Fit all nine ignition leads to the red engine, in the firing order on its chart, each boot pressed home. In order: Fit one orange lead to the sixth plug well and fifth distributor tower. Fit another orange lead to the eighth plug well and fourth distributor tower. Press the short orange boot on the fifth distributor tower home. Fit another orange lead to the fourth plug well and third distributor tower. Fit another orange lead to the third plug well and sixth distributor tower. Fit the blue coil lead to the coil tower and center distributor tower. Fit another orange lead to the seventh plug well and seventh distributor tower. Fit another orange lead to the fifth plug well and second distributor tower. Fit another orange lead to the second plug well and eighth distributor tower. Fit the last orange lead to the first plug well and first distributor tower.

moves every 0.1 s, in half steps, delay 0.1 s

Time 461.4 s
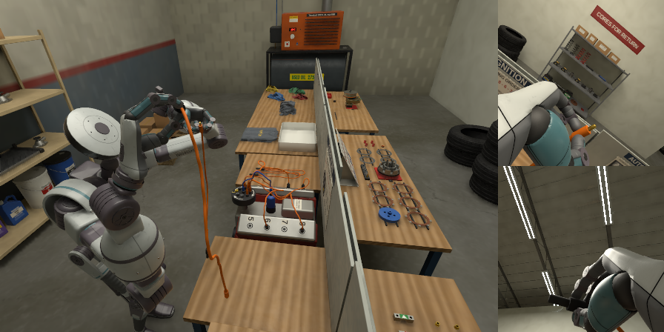C531 R456554397580475555479403486012t521544652i535576655m509576654e408703389 L452602479530534411405500467000t524452632i526424635m509444578e447660594

hold
hold
hold
hold
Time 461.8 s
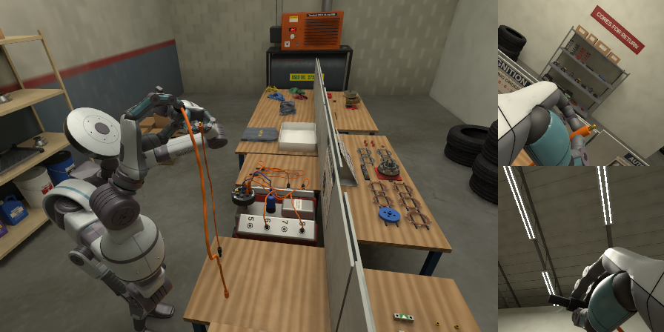C531 R456554397580475555479403486012t521544652i535576655m509576654e408703389 L452602479530534411405500467000t524452632i526424635m509444578e447660594

hold
hold
hold
hold
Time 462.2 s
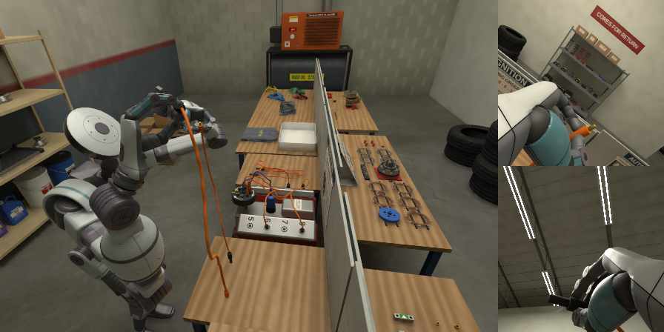C531 R456554397580475555479403486012t521544652i535576655m509576654e408703389 L452602479530534411405500467000t524452632i526424635m509444578e447660594

hold
hold
L514520492
L531542485
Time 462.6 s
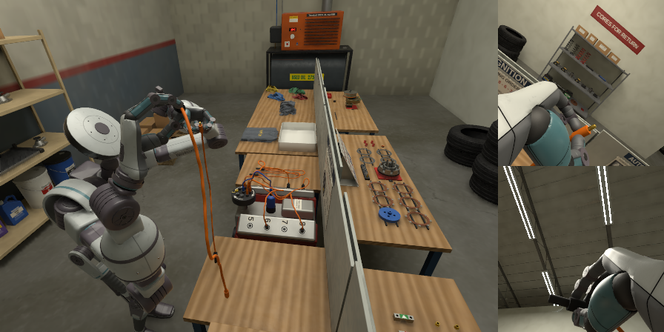C531 R456553397580475555479403486012t521544652i535576655m509576654e408703389 L452604479530534411405500467000t524452632i526424635m509444578e447661594

L541554479500498500500
L541552479
L543550481502498500500e502540506
L545550483e500538510
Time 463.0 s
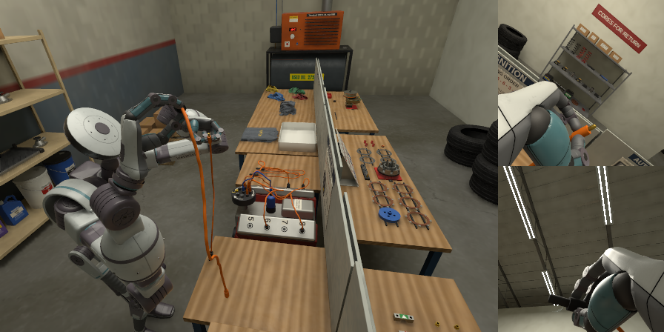C531 R456554397580475555479403486012t521544652i535576655m509576654e408703389 L461615474531535412406500467000t524452632i526424635m509444578e448671594

L553550486504498500500e498534510
L561556486506498502500e498536508
L569552484508500502500e498532506
L573556484508500502500e498534504
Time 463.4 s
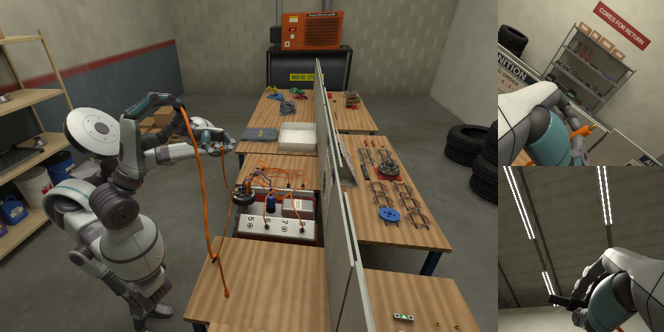C531 R456554397580475555479403486012t521544652i535576655m509576654e408703389 L474627471531539413406500466000t524452632i526424635m509444578e448678596

L574552486508500502500e498530504
L572554488508500502500e498526502
L572552488508500502500e498522498
L572552488508500502500e500522496
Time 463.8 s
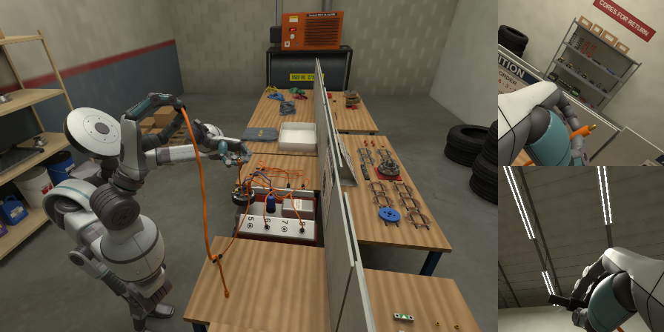C531 R456554397580475555479403486012t521544652i535576655m509576654e408703389 L489638469530545416406500466000t524452632i526424635m509444578e447684596

L572554488510500502500e500520494
L570560488510500504500e500520494
L570560488510502502500e498518496
L572568490512504502500e498522498
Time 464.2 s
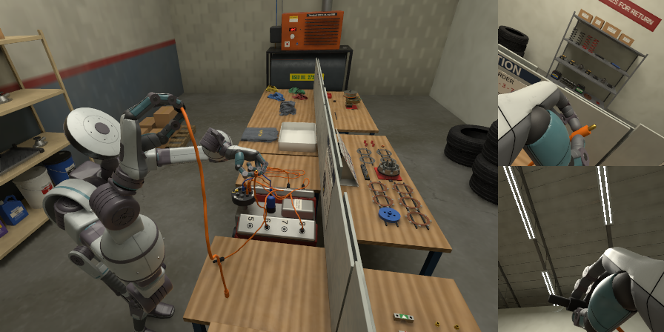C531 R456554397580475555479403486012t521544652i535576655m509576654e408703389 L505651466528552419405500468000t524452632i526424635m509444578e447688595

L570572492514506502500e500520494
L570576494514506504500e500520492
L568576492514506504500e500518490
L568574492514508502500e500514488
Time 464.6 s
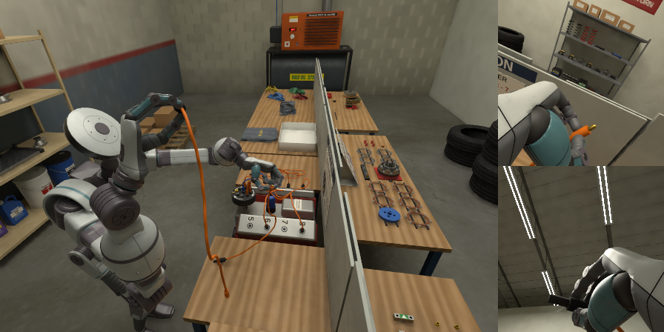C531 R456554397580475555479403486012t521544652i535576655m509576654e408703389 L519667465522561424404500472000t524452632i526424635m509444578e447691593

L566576492514508502500e503514484
L566578492514506502500e503512480
L562580488514508502500e505512474
L555582484516508503500e505512470
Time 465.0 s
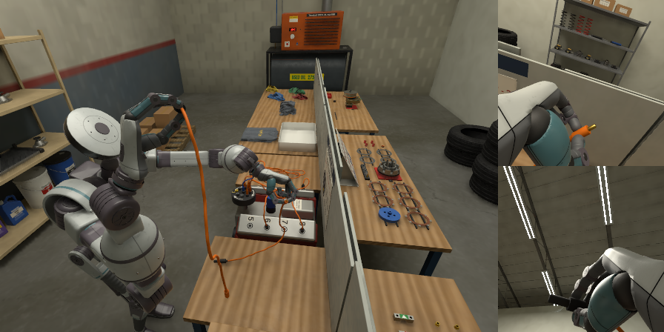C531 R456553397580475555479403486012t521544652i535576655m509576654e408703389 L533684463516569429402501479000t524452632i526424635m509444578e448694589

L545590479516510503500e505514466
L539590473516510501500e503514464
L533592471516510501500e503514460
L527594471518510501500e503516458
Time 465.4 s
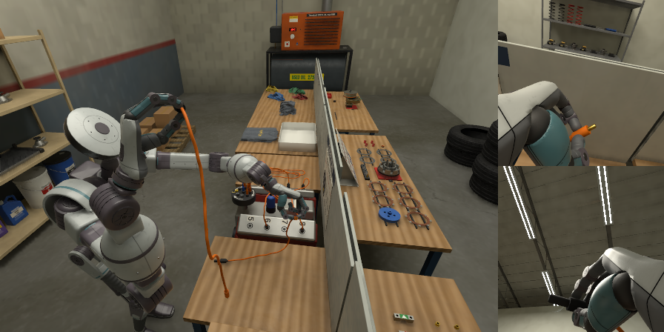C531 R456554397580475555479403486012t521544652i535576655m509576654e408703389 L541704459509577437401501486000t524452632i526424635m509444578e449697581

L525592469518512501500e504514454
L525594469518512501500e504514450
L523594469518510501500e502514448
L519596467516510501500e500516446
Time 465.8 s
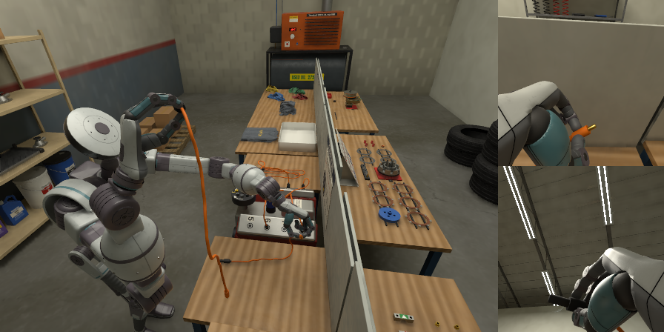C531 R456554397580475555479403486012t521544652i535576655m509576654e408703389 L546725453503585447400500495000t524452632i526424635m509444578e449700571

L511592464516512501500
L505590466516512499500
L495588466516510499500
L491584466514510498500
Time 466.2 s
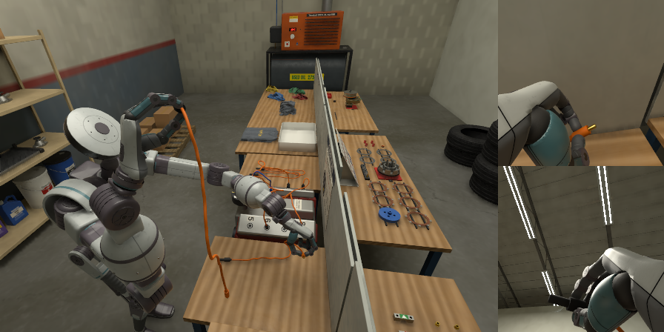C531 R456554397580475555479403486012t521544652i535576655m509576654e408703389 L547744446498591458400500504000t524452632i526424635m509444578e449704559

L487582464514510496500e491518458
L483586465514510496500e491518458
L483582465514510498500e490520454
L483582465512510498500e488522450
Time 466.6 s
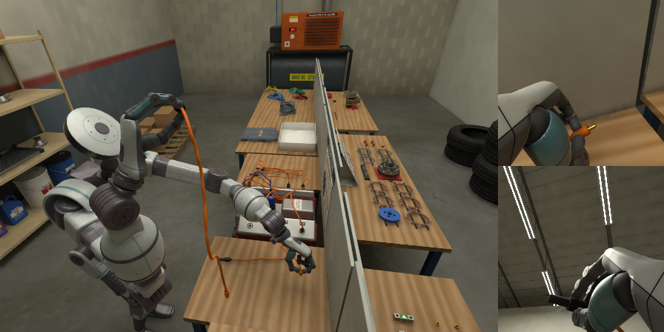C531 R456554397580475555479403486012t521544652i535576655m509576654e408703389 L544762439496594467401500512000t524452632i526424635m509444578e447708549

L485578467512508498500e486522451
L487570470510506498500e486520453
L489560478506504498500e487520462
L495548484502502498500e487516472
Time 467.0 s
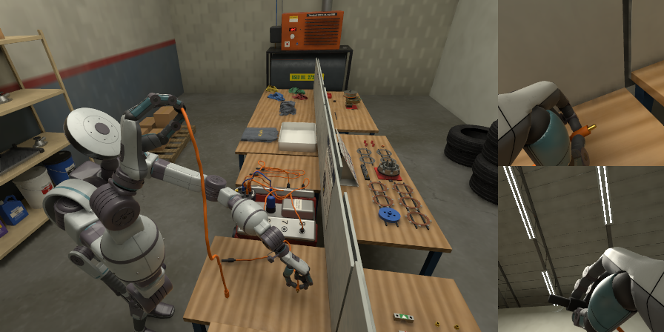C531 R456554397580475555479403486012t521544652i535576655m509576654e408703389 L541778433495596474401500517000t524452632i526424635m509444578e444713540

L496542486e489514474
L492546486
L494542486
L496538488
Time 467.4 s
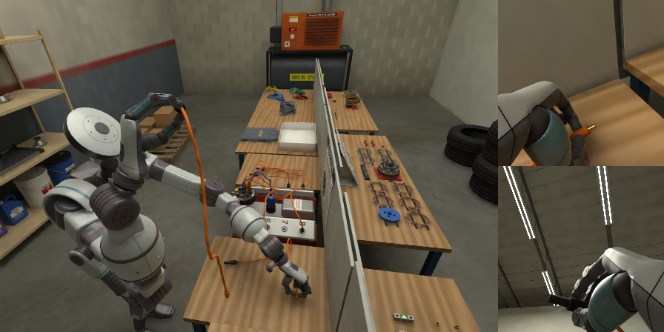C531 R456554397580475555479403486012t521544652i535576655m509576654e408703389 L540787430496597474402500517000t524452632i526424635m509444578e441716534

L496524490
hold
hold
L500500502
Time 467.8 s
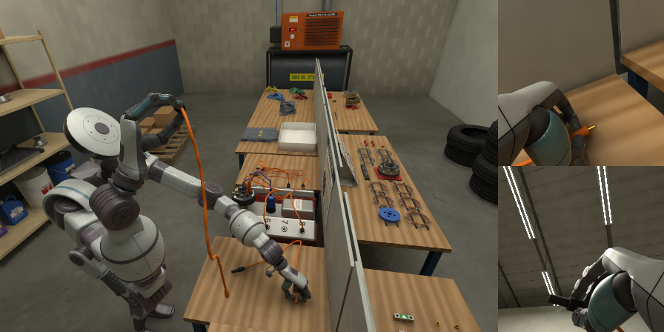C531 R456554397580475555479403486012t521544652i535576655m509576654e408703389 L540790429496597474402500517000t524452632i526424635m509444578e440717532

hold
hold
hold
hold
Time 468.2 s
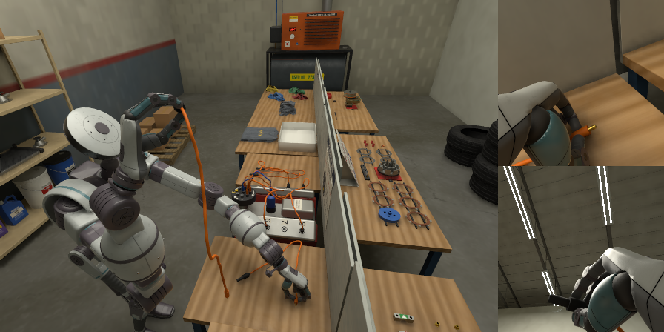C531 R456554397580475555479403486012t521544652i535576655m509576654e408703389 L540790429496597474402500517000t524452632i526424635m509444578e440718532

Lt501494498i501507497
Lt500499500i500501500
Lt500501500i500499500
hold
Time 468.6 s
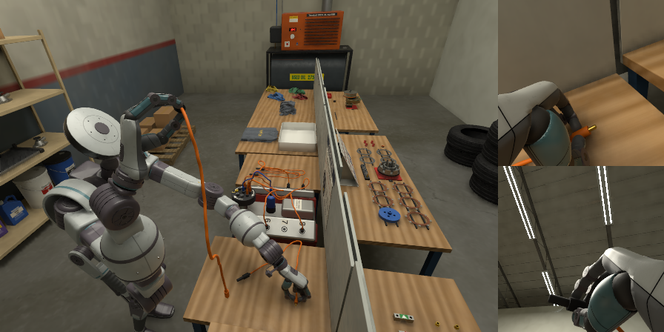C531 R456554397580475555479403486012t521544652i535576655m509576654e408703389 L540790429496597474402500517000t524452633i526423635m509444578e440718532

Lt500501499i500499499
Lt500501500
L500500500t500505500i499495500
Lt500512501i499492501m500501506
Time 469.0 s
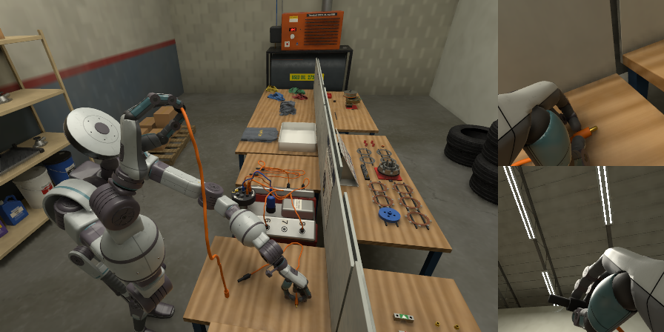C531 R456554397580475555479403486012t521544652i535576655m509576654e408703389 L540790429496597474402500517000t524453632i526422635m509444578e440718532

Lt500513501i499492500m500502509
Lt500510501i500496500m500501510
Li500499500m500500508
Li500502500m500500506
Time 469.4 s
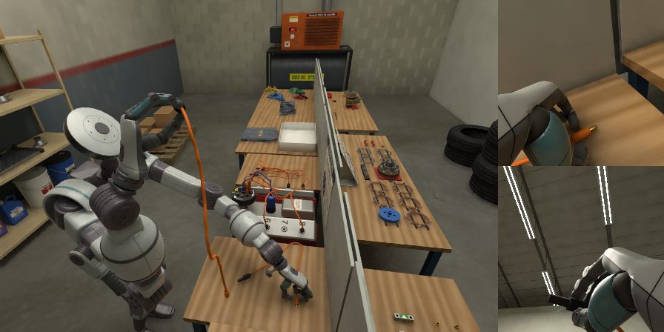C531 R456554397580475555479403486012t521544652i535576655m509576654e408703389 L540790429496597474402500517017t524467633i525414635m509446589e440718532

Lt500501500
Lt500501500i500501500m500500502
hold
hold
L500482500
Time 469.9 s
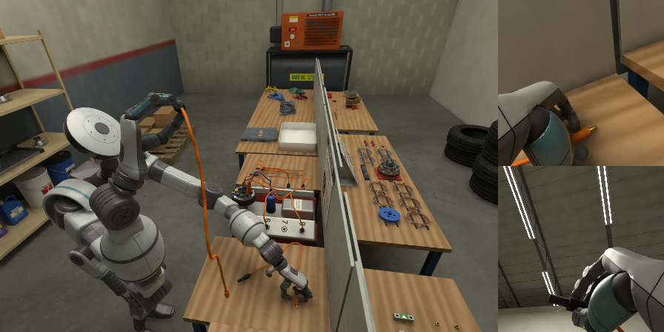C531 R456554397580475555479403486012t521544652i535576655m509576654e408703389 L540790429496597474402500517017t524468633i525415635m509446593e440718532

L500462500
L500450500
L500448500
L500430500e517468519
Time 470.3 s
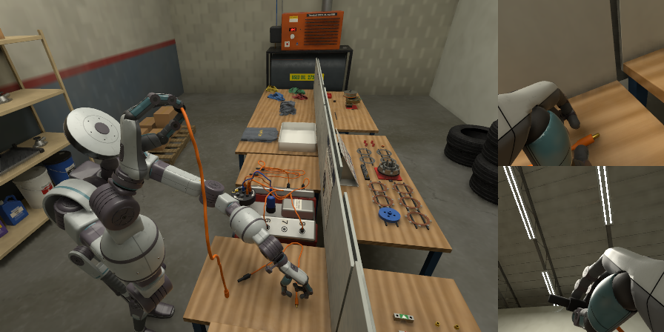C531 R456554397580475555479403486012t521544652i535576655m509576654e408703389 L540783429496597474401501517017t524468633i525415635m509446593e442716534

L498410500t500502500i500498500e521458525
L494398500500504494500t500505500i499495500e521458533
L490396498500508488500t500509501i499492501e517462541
L482402497499512478500t500507502i499493502e516472551
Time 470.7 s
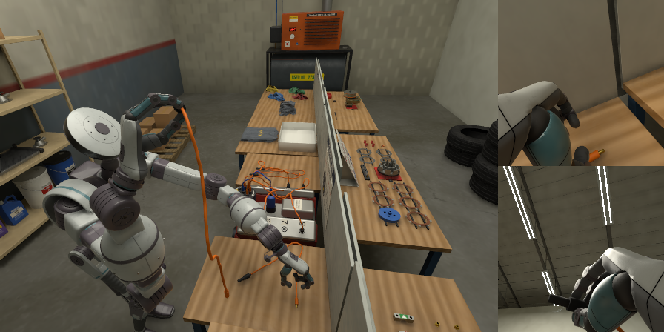C531 R456554397580475555479403486012t521544652i535576655m509576654e408703389 L539761428500597474402505520024t524473633i525411635m509446593e446706542

L478416497497516472500e514482559
L476428495497518468500e510490558
L476434495497518468500e508492552
L476434493497518468500e506492548
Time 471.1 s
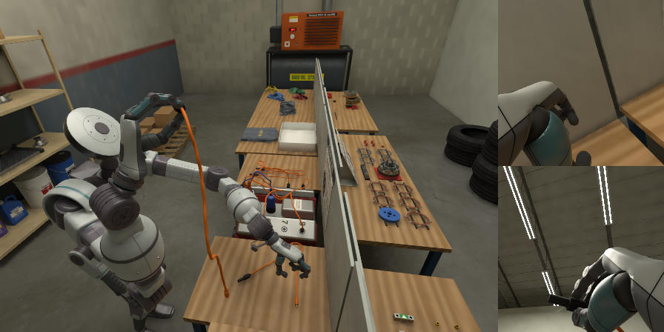C531 R456554397580475555479403486012t521544652i535576655m509576654e408703389 L536746428516595472408525529030t524477635i524407637m509446593e448704551

L476434495497520468500e504494546
L476436495497520468500e503494542
L478436497497520468500e501494540
L478438495497520470500e501494538
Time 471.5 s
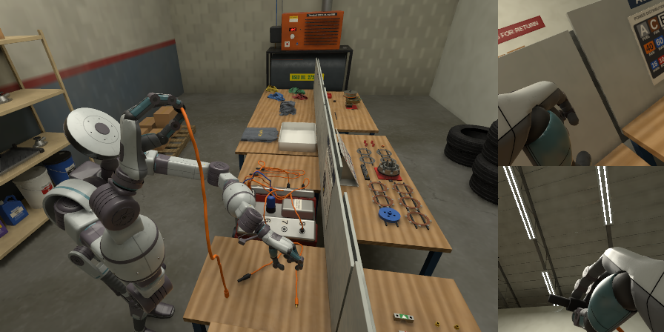C531 R456554397580475555479403486012t521544652i535576655m509576654e408703389 L531729426537587467423548542030t524477635i524407637m509446593e449701563

L478440497497520470500e501496536
L478438495497522470500e501494534
L480434497497522468500e499492532
L480436497497522470500e499492530
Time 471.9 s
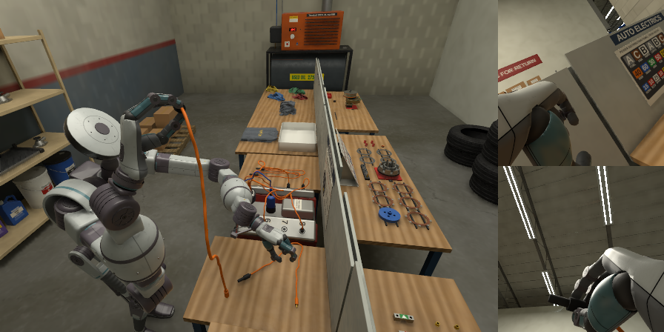C531 R456554397580475555479403486012t521544652i535576655m509576654e408703389 L527715425550576459444564552030t524477635i524407637m509446593e450700570

L480438497499522470500e499490528
L480438495499522470500e501488526
L480438495499524470500
L474444495499524470500
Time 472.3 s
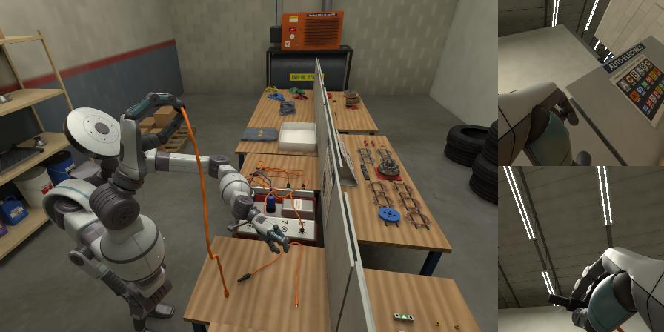C531 R456554397580475555479403486012t521544652i535576655m509576654e408703389 L523702424558564450468574559030t524477635i524407637m509446593e450697575

L468446493499524470500
L460458491501522470500
L452466486503522470500
L443474484503524470500
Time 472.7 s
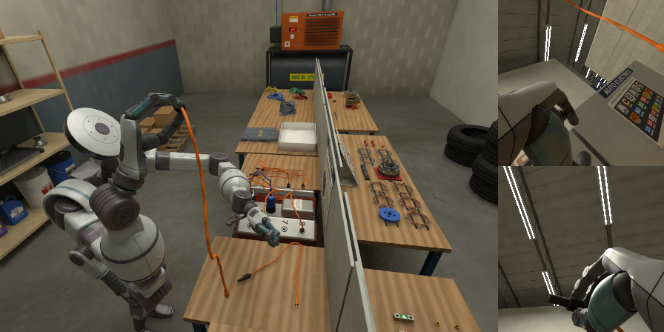C531 R456554397580475555479403486012t521544652i535576655m509576654e408703389 L515691421562551441495578563030t524477635i524407637m509446593e449697579

L441476482503524470500
L439480482503524472500
L439480482505522472500
L437480482505522470500
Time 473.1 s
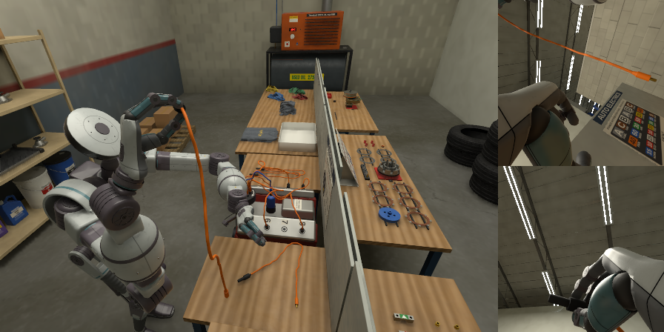C531 R456554397580475555479403486012t521544652i535576655m509576654e408703389 L502686417561540432523574564030t524477635i524407637m509446593e449697580

L437478482505522470500
L437478482507524470500
L439476480507522470500
L439478480507522470500
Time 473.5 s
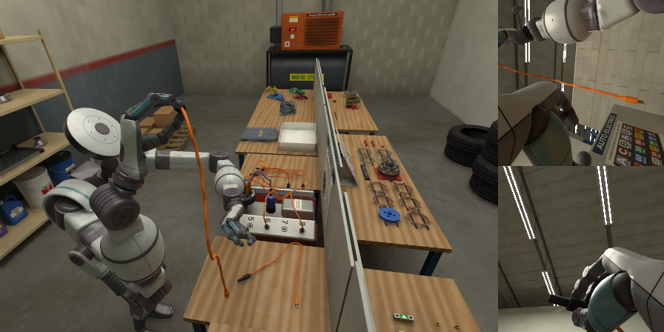C531 R456554397580475555479403486012t521544652i535576655m509576654e408703389 L489681413558530424548563561030t524477635i524407637m509446593e450692580

L437478480509522470500
L439476482511520470500
L437476482511520470500
L437484480511518468500
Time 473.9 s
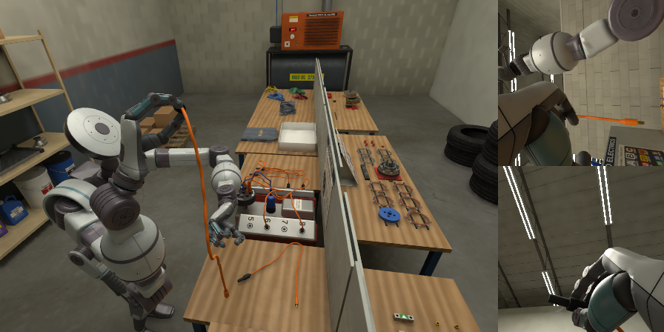C531 R456554397580475555479403486012t521544652i535576655m509576654e408703389 L475676408552523418569545556030t524477635i524407637m509446593e451682579

L437494480511518468500
L439506480511518468500
L439518480511516468500
L439528480513514468500
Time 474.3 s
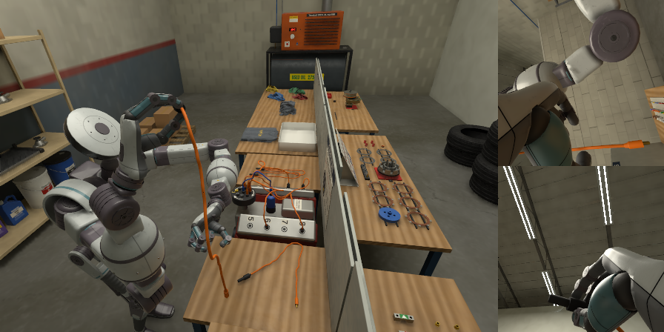C531 R456554397580475555479403486012t521544652i535576655m509576654e408703389 L462676404547517413584523550030t524477635i524407637m509446593e452672575

L441532482513514468500
L448528484511512474500
L458524487509510480500
L478512493506506488500
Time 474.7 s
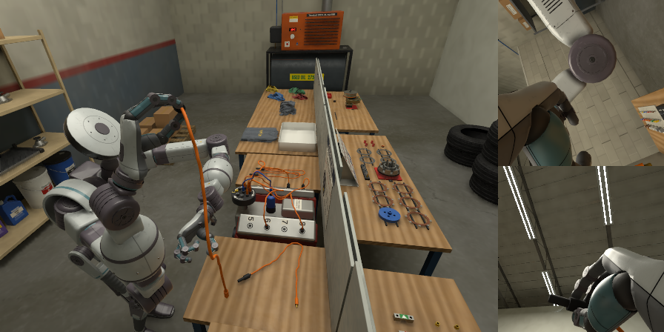C531 R456554397580475555479403486012t521544652i535576655m509576654e408703389 L450682400542515411590502543030t524477635i524407637m509446593e452664571

hold
hold
L502500500
Lt500501501i500499502m500500501
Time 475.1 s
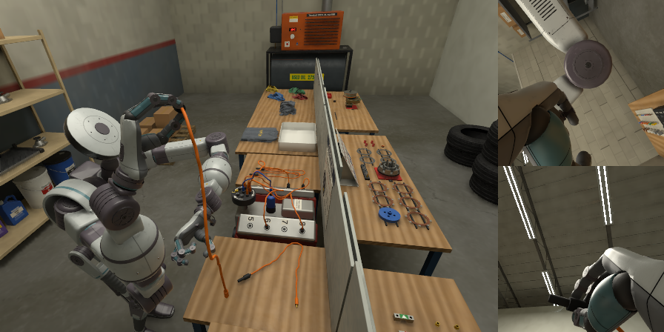C531 R456554397580475555479403486012t521544652i535576655m509576654e408703389 L450682400542516410591500542030t524477635i524407637m509446593e451662571

Lt500506508i500492510m499499512
Lt500518516i502479516m498486538
Lt501529516i507470514m499451556
Lt499528509i506477507m501434547
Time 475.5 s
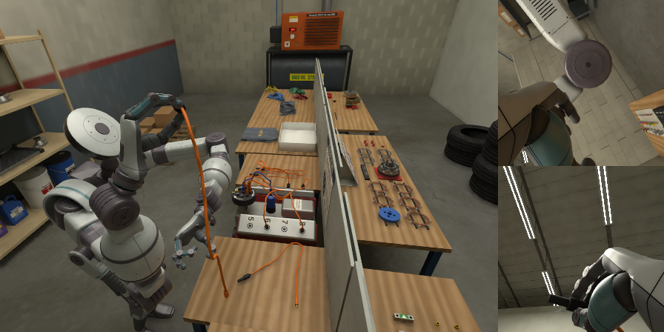C531 R456554397580475555479403486012t521544652i535576655m509576654e408703389 L450682399541516410591500542065t524494651i526384654m507432632e451663571

Lt498519501i507490501m502441523
Lt497509498i504495499m502466504
Lm501485499
hold
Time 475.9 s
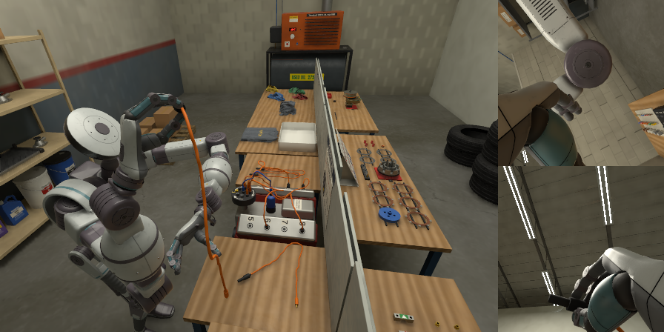C531 R456554397580475555479403486012t521544652i535576655m509576654e408703389 L450682400542516410591500542119t522513652i533370654m509372655e451662571

Lt499494502i501503501m500501500
Lt500490502i500508501m500507500
Lt500487501i500510501m500510500
Lt500488500i500510500m500511500
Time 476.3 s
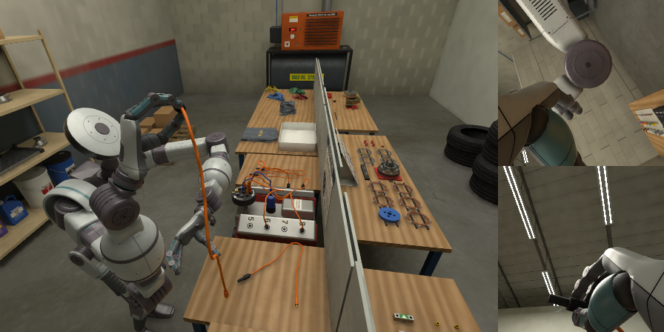C531 R456554397580475555479403486012t521544652i535576655m509576654e408703389 L450682400542516410591500542106t522504654i533378655m509377654e451662571

Lt500491499i500510499m500511500
Lt500491500i500510500m500511500
Lt500490500i500510500m500511500
Lt500489500i500510500m500511500
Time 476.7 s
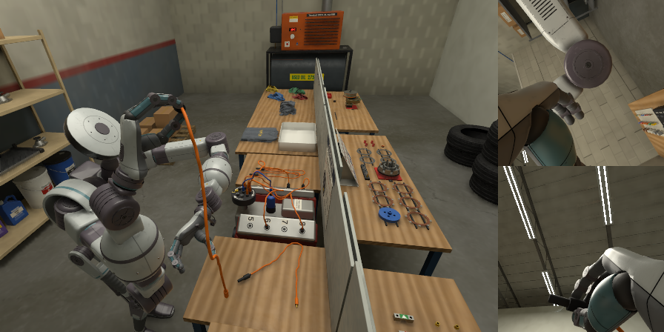C531 R456554397580475555479403486012t521544652i535576655m509576654e408703389 L450682400542516410591500542081t522492653i533391655m509390654e451663571

Lt500489500i500511500m500511500
Lt500490500i500511500m500511500
Lt500501500i500501500m500501500
Lt500494500i500503500m500503500
